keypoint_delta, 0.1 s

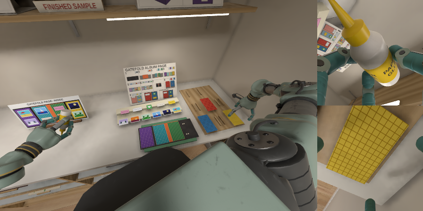R 585 620 469, 0 100 0, 97 0 25, 131, tips 0 -74 146, 63 36 147, -64 37 147. L -429 420 277, 6 29 95, -96 -25 14, 34, tips 0 35 147, 19 -9 145, -15 -12 144. Base. Head -29 49. Camera 685, 0 75 66, 100 0 0

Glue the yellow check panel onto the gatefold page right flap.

R498525501505500503497499500t500500500i500500500m500500500 L500500501514504497486496501t500475491i497510497m505518493 B500500500
